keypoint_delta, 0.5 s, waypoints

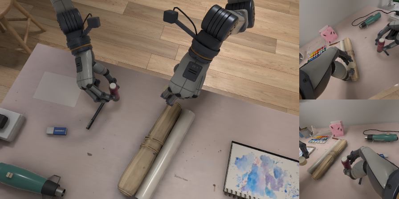R -94 650 307, 68 69 -23, -33 1 -94, 19, tips 16 30 125, 25 63 125, 6 64 125, -10 43 56, -22 42 51. L 69 601 290, -19 97 13, 36 -5 93, 19, tips 15 -30 124, 24 -64 125, 7 -63 125, -10 -42 56, -22 -42 51. Camera 1511, 2 92 40, 100 -2 0

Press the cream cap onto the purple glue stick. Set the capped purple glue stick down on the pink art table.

R500500500495500486505499514t502514496i498494498m499493497r500499501l500500500 L461493473385435529401440556t502484495i498509497m499506498r500500500l501500500
